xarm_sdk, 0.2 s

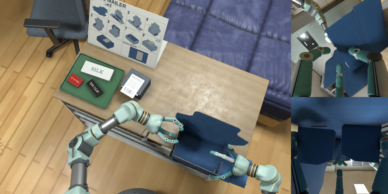R 531 -169 804, -2 92 -40, -87 18 46, 142, tips 0 -99 135, 82 50 138, -61 36 147. L 527 41 897, 2 -96 -26, 0 26 -97, 52, tips 0 34 147, 29 -17 147, -29 -17 147. Base. Camera 260 64 2052, 30 15 -94, 43 -90 0
right.set_servo_cartesian([531.4, -168.6, 804.3, 131.3, 52.5, -144.0])
right.set_gripper_position(850)
right.move_thumb(0.0, -99.3, 135.3)
right.move_index(82.2, 49.8, 137.7)
right.move_middle(-61.3, 35.7, 147.4)
left.set_servo_cartesian([527.5, 41.3, 897.3, -105.2, 0.1, -179.1])
left.set_gripper_position(311)
left.move_thumb(0.0, 34.2, 146.7)
left.move_index(29.4, -17.0, 146.8)
left.move_middle(-29.4, -16.8, 146.5)
base.move(0.0, 0.0, 0.0)

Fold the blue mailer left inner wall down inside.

right.set_servo_cartesian([531.5, -168.3, 804.2, 131.2, 52.6, -144.1])
right.move_thumb(0.0, -96.3, 137.3)
right.move_index(81.2, 46.9, 139.6)
right.move_middle(-61.2, 35.7, 147.4)
left.set_servo_cartesian([527.4, 15.9, 899.3, -103.6, 0.1, -178.7])
left.set_gripper_position(314)
left.move_thumb(0.0, 34.4, 146.7)
left.move_index(29.8, -17.4, 146.7)
left.move_middle(-29.8, -16.6, 146.4)
